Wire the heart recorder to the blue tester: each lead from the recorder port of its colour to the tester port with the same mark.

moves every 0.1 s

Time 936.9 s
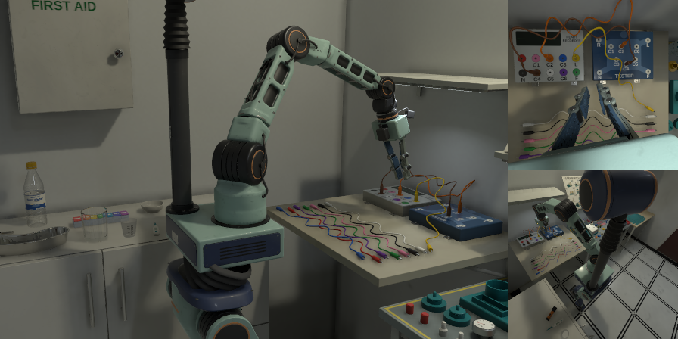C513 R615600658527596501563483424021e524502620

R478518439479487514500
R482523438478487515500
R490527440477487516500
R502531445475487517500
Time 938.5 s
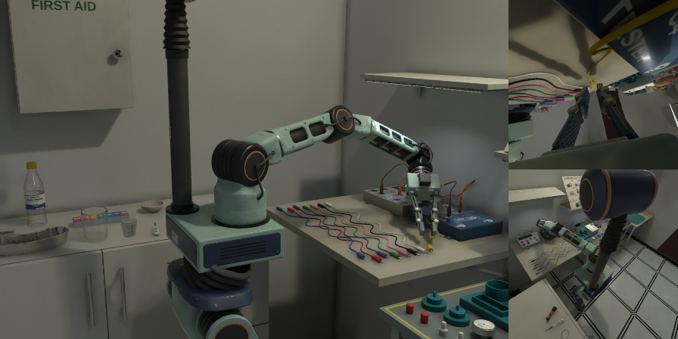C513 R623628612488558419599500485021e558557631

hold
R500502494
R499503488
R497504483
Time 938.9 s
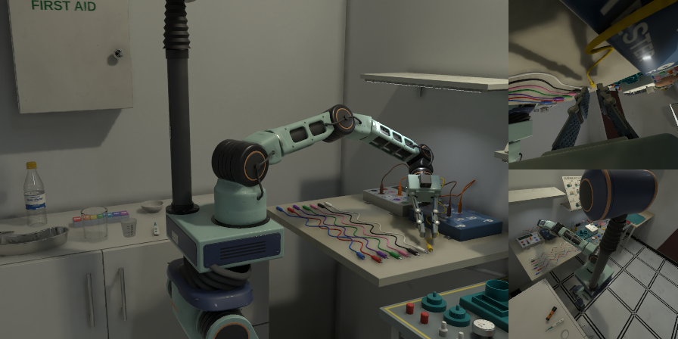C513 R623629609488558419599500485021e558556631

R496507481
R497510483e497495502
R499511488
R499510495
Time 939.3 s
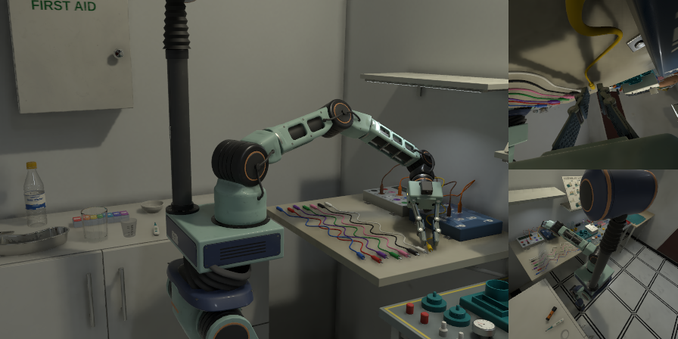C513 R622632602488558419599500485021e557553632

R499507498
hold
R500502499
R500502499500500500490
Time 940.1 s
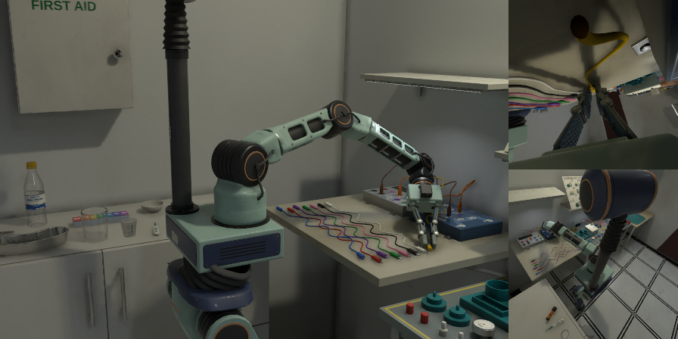C513 R621634602488557419599500485012e557554632

hold
hold
hold
hold
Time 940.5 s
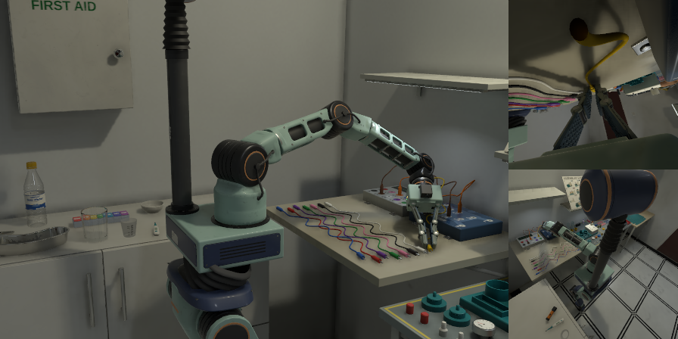C513 R621634602488557419599500485011e557554632

hold
R501498500501500500500
R502494501502501499500
R504486502507503495500
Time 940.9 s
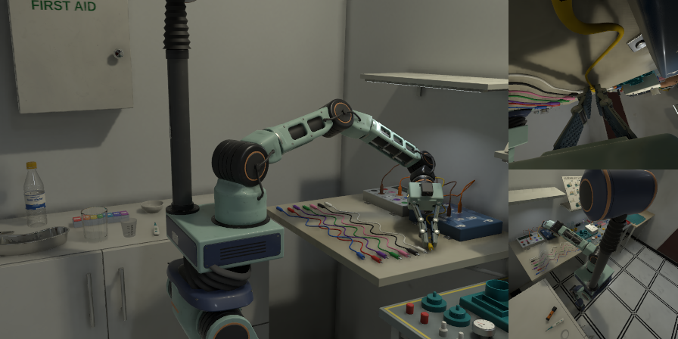C513 R622632602488559420599499484010e557552631

R507480504512506490500
R513474508518508484500
R518472511522510480500
R517472511525510477500
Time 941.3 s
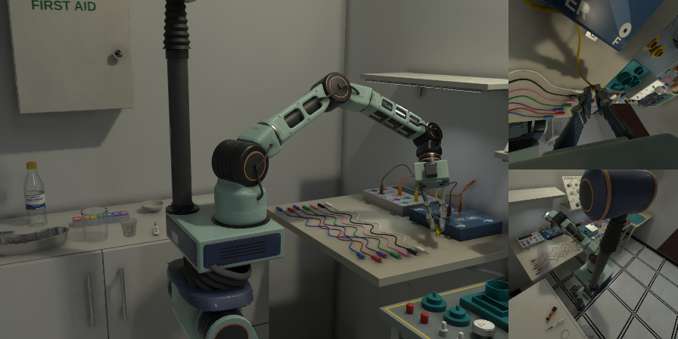C513 R628621606497581441593481469010e554533625

R514474508525509477500
R508476506526508476500
R502479504526508477500
R498482502527508478500
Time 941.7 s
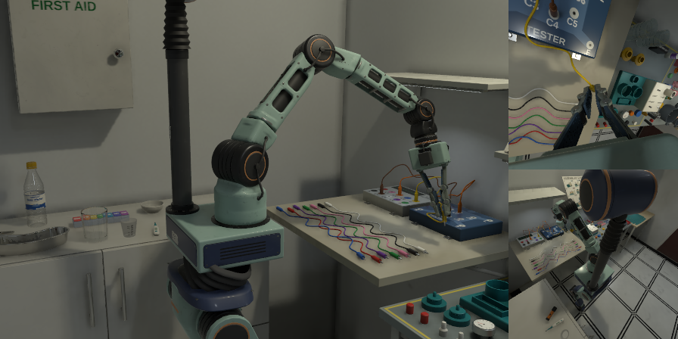C513 R630613608520593471580467450010e540508614

R496485501528508480500
R497488502528509482500
R501488503528510483500
R512489507526510486500e497486460
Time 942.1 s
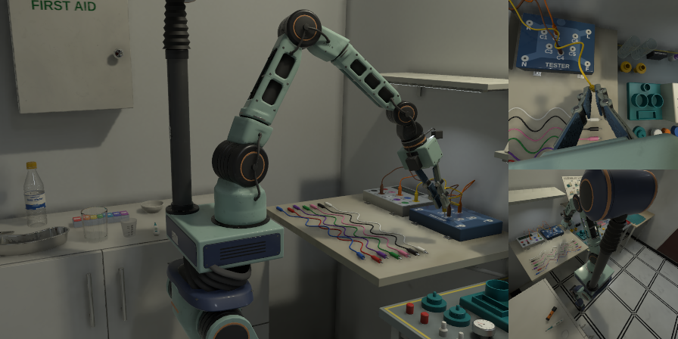C513 R630607609548587509560475424010e529493595

R522491511524510490500e510496464
R535493517520509494500e522506475
R549493523517509496500e531516490
R558495529513507499500
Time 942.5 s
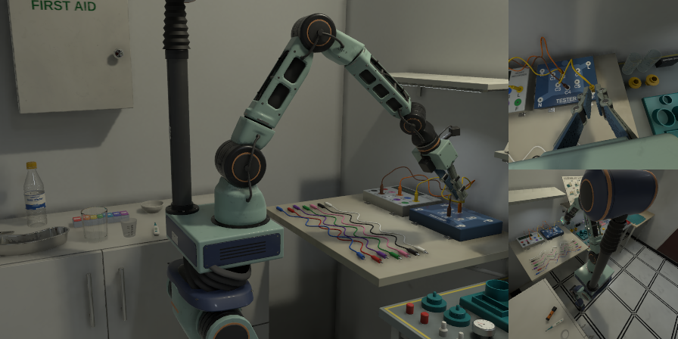C513 R647603618557578524546494412010e536494586

R560498532508505501500
R553504529504504502500
R545511524501503502500
R532520517500501503500
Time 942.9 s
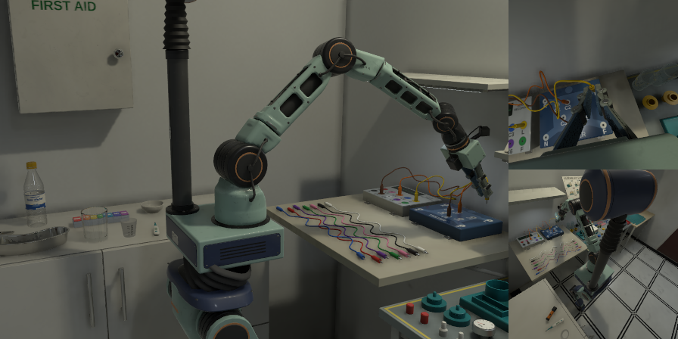C513 R668606628555580525541500409010e551509598

R517527509499500503500
R506525504499500502500
R502517502
R500508500499500501500
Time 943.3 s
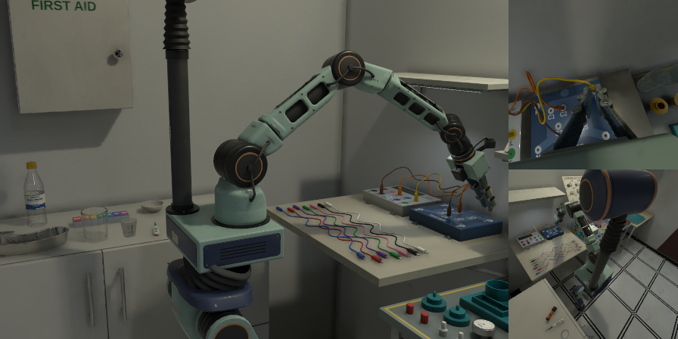C513 R671614630553581524541500409010e558517601

hold
R500501501
R500501500
hold
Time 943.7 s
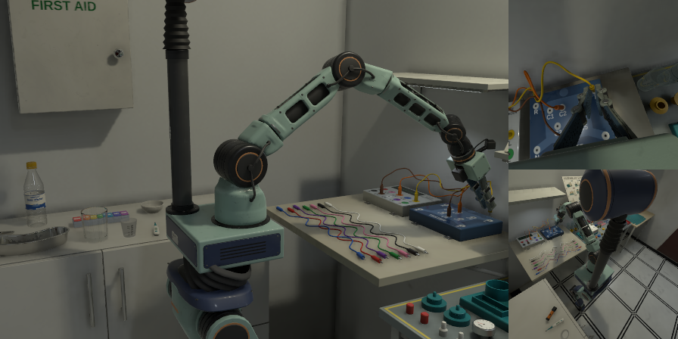C513 R671615630552582523541500409010e558518601

hold
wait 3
R500502500501500500500
R501505500
R501507500501499499500
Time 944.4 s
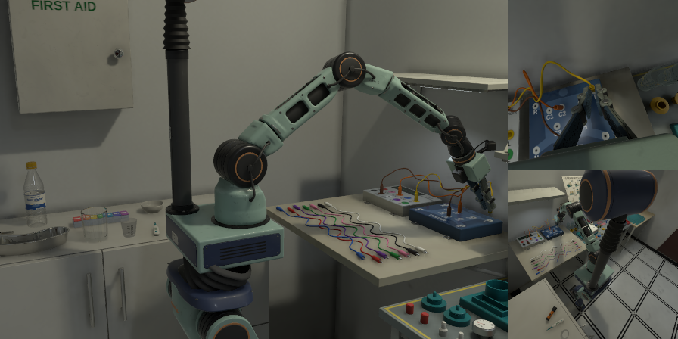C513 R671616630552582524541500409010e558518601

R500507501
R500507500
R500507500
R500509500
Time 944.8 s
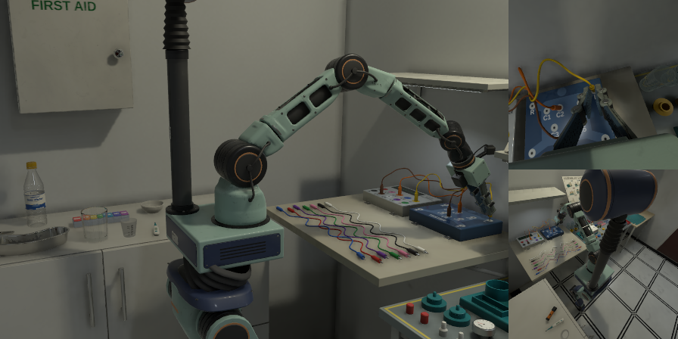C513 R672619630553581525542501409010e560519599

R499512500500501502500
R498514499499500503500
R498515499
R497516499499500503500
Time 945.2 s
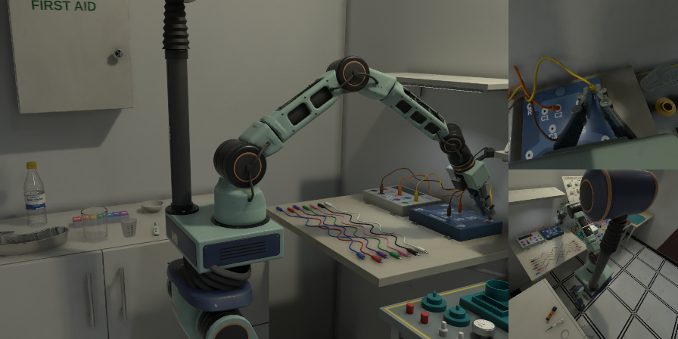C513 R672621630553581525542501409010e561520599

R497516499
R498512499498500503500
hold
R498506499499500501500
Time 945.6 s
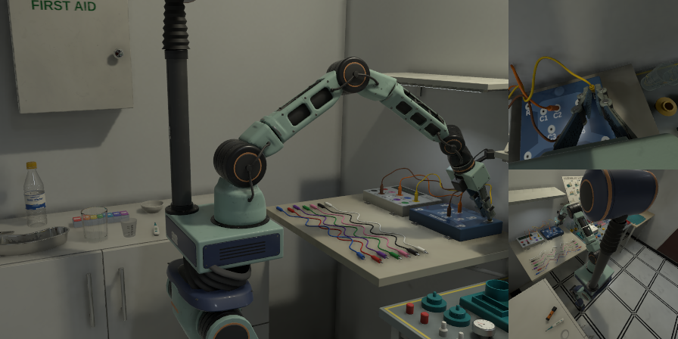C513 R672622630553581525541501409010e561521600

R499502499500500500500
R499500499
hold
hold
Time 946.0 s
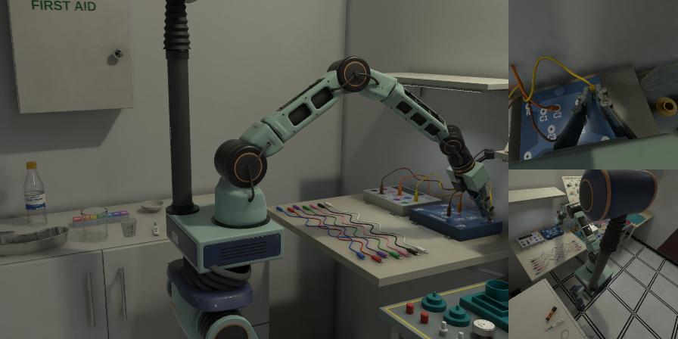C513 R672622630553581525541501409010e561520599

R499500499500500500510
hold
hold
hold
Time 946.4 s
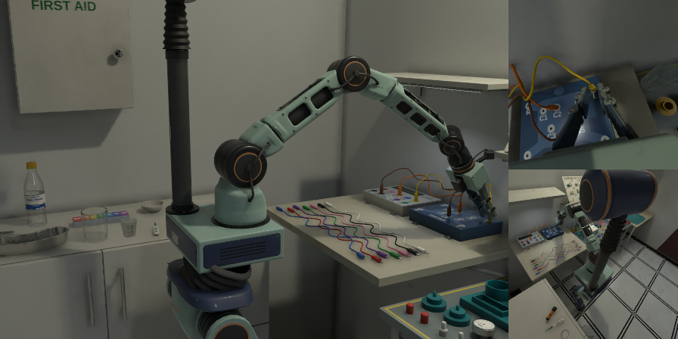C513 R671622630553581525541501409021e561520599

hold
hold
R497496499
R494490497
R488477495
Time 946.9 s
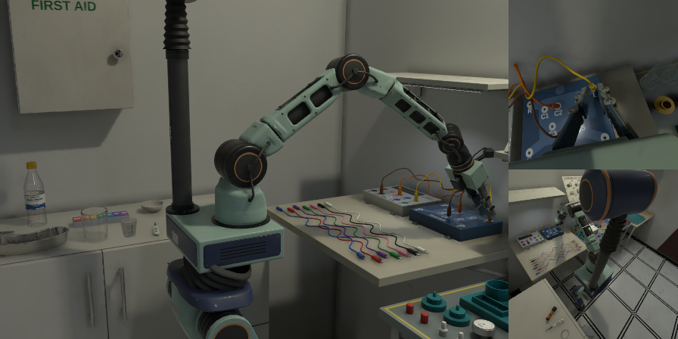C513 R670620629553581525541501409021e559518598

R482466492500500501500e477474500
R475458491500502503500e470469501
R468456494502504505500e466468501
R458463501504507510500
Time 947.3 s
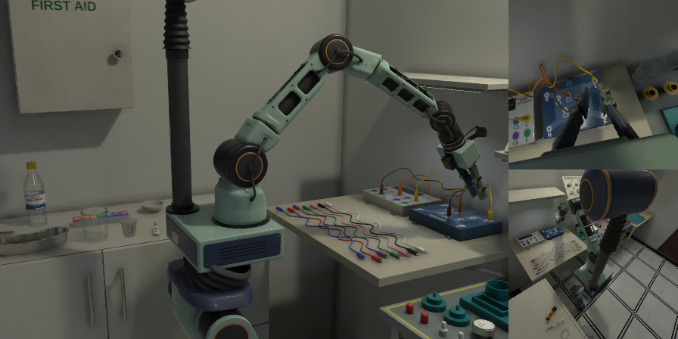C513 R660603626551582525539504408021e547505598

R448475510506511516500
R442491520508514520500
R440503528510516523500
R440511534510517525500
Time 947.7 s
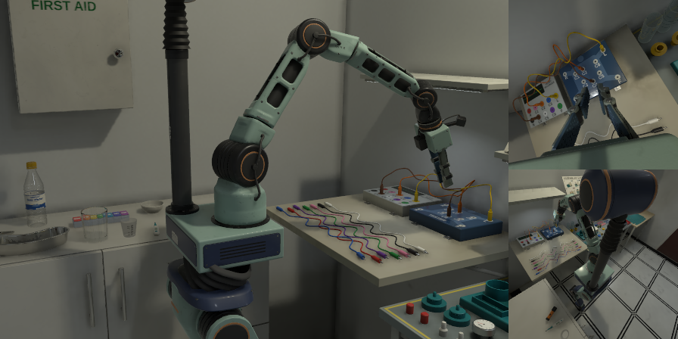C513 R636597633533590527517523404021e534497601

R441515538511518527500
R446518541511519528500
R449519543512519529500
R452519544512519530500
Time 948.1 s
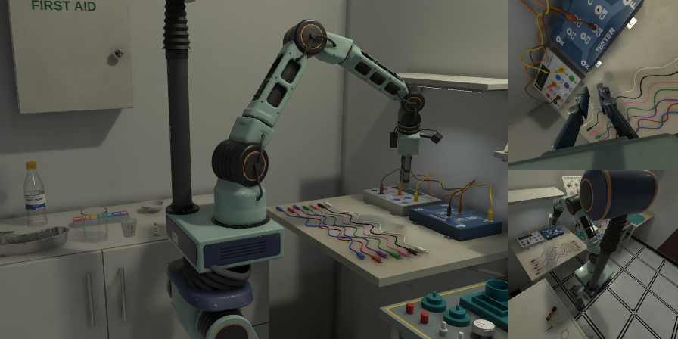C513 R615603648509593535483536408021e533499605

R454519543512519531500
R455520543511518530500e515516512
R453523543511519530500e514516513
R450525543511519530500e515517511
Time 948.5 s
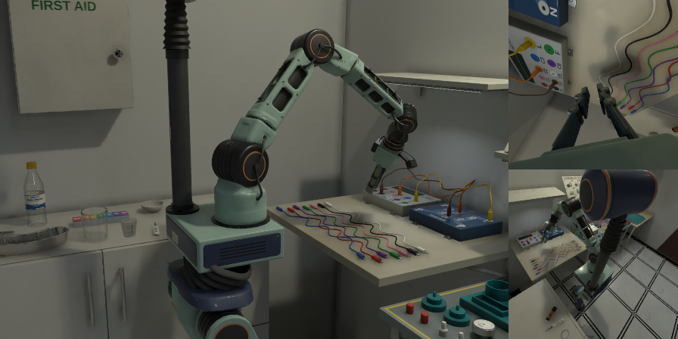C513 R592612669478582554438531428021e539505610

R452527539511519530500e517519509
R458528534510518528500
R466528529509517526500
R477522520507513519500
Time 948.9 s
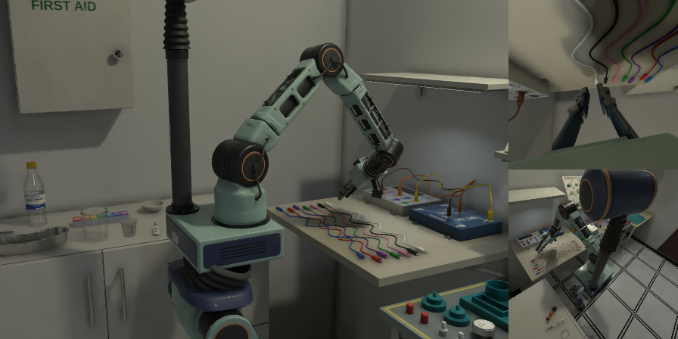C513 R575622683466563570415511448021e547513614

R487515512505509512500
R494507505503505506500
hold
hold
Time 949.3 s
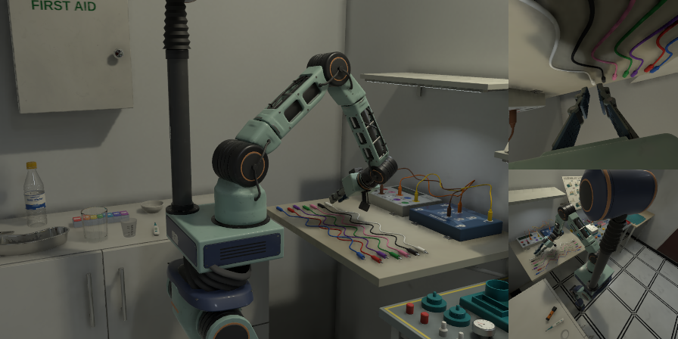C513 R570628688465553577409500459021e550517614

hold
R498502505
R495503511
R491505517
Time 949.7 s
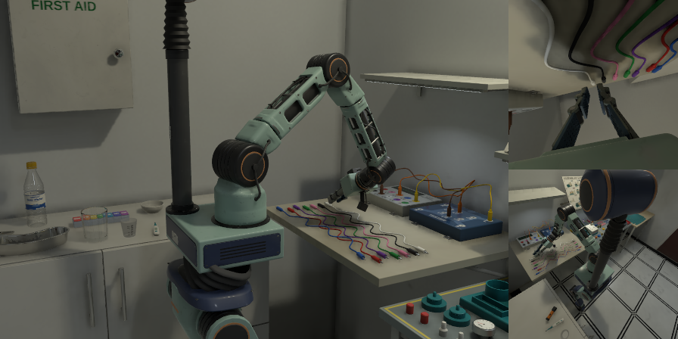C513 R568629691465553577409500459021e550518615

R490507519
R492510517
R495512512
R497510506
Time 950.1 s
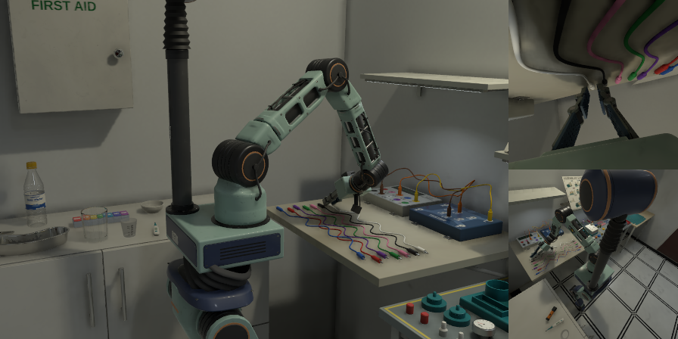C513 R565633697465553577409500459021e550521619

R498506503
R499503501
hold
R500502500500500501480
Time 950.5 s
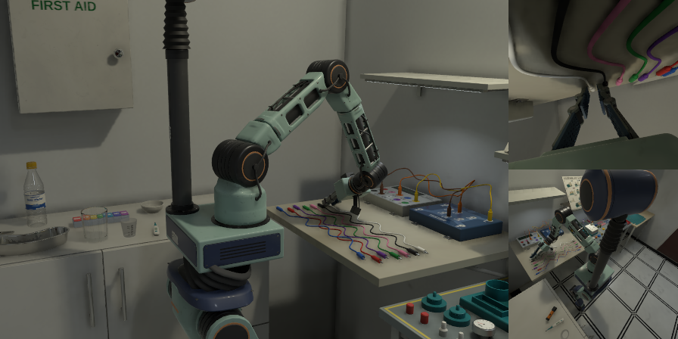C513 R565634697465553577409500459020e550522619

hold
hold
hold
hold
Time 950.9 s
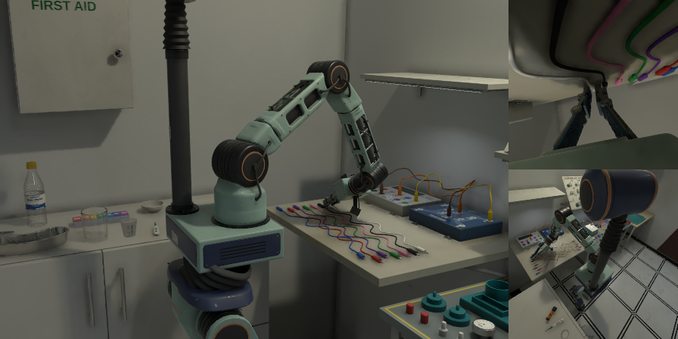C513 R565634697464552577409499459011e551523619

hold
hold
hold
R501498500499500499500
R501494500499499498500
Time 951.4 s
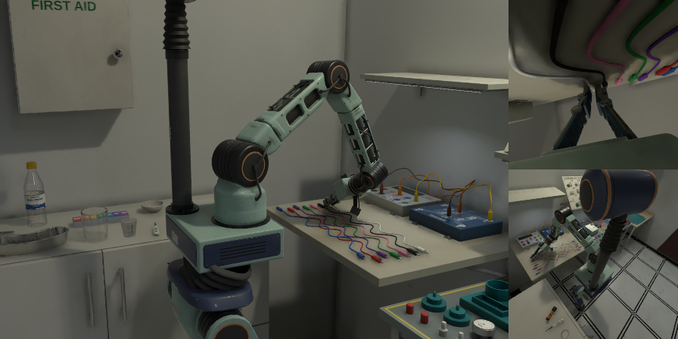C513 R565634697465553577409500459011e550522619

R502486500498496494500
R505480500496492489500
R510476499493487482500
R516474499491483477500
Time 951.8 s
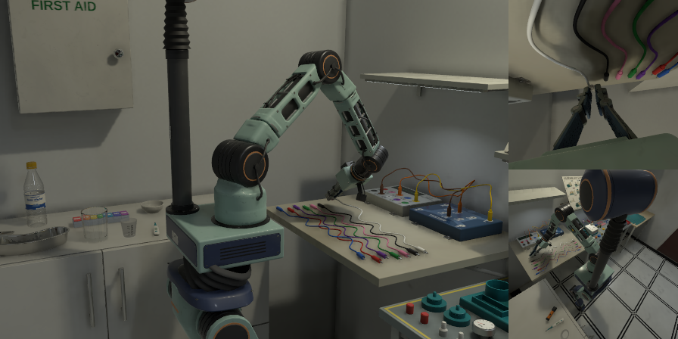C513 R567626697466563570416512448011e543515619

R521475499490481475500e472483508
R525476499490481474500
R529477499490480474500
R531479498490480474500
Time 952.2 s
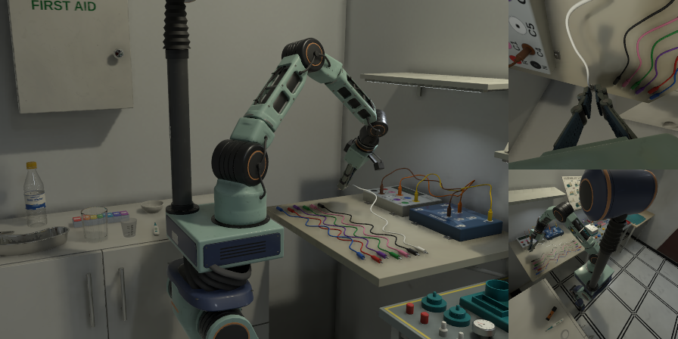C513 R578616696477583550443530424011e533509622

R533481499490481474500
R533482500490481473500
R533483500490481473500
R534483499490481474500
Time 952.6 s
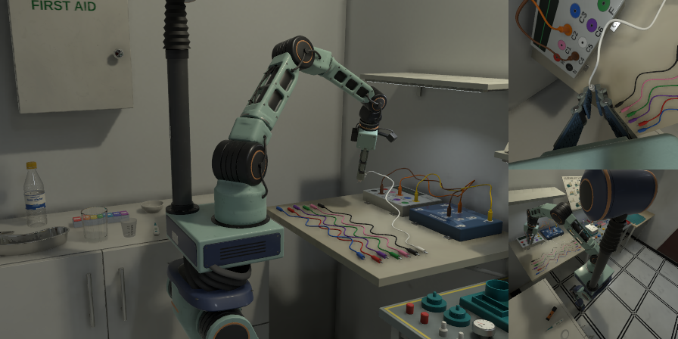C513 R593607696500594533481533407011e527508626

R534485499490481474500
R533488500490480474500
R530493501490480473500
R525500500490482474500
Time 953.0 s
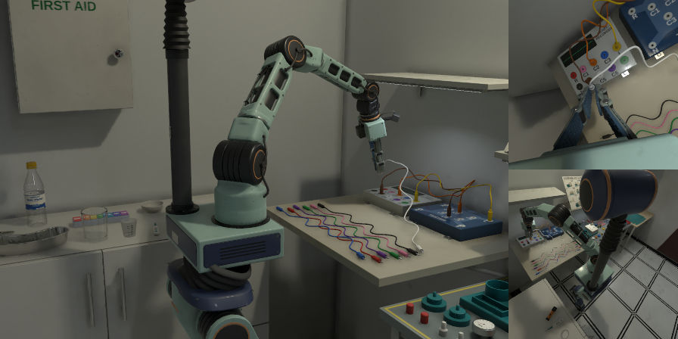C513 R606602695525594524516521403011e521508629

R517510500492485478500
R510520500494488483500
R505526499496493490500
R502528499498496496500
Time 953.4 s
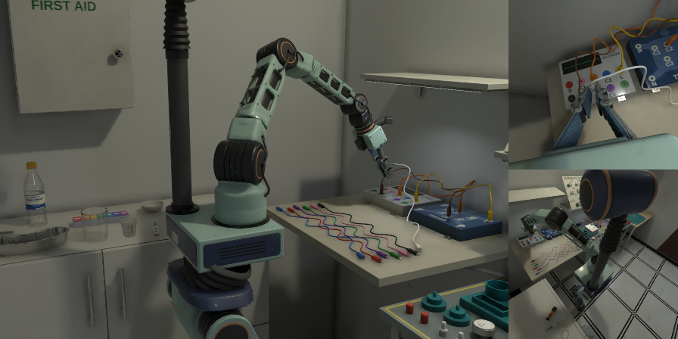C513 R613609696548585522540501408011e517510634

R500522500499499499500
R500513500
hold
hold
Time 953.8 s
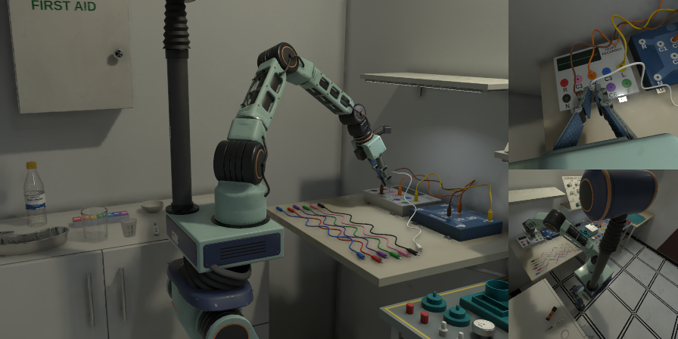C513 R613615696548585522541500409011e517513636

R500500499
hold
hold
hold
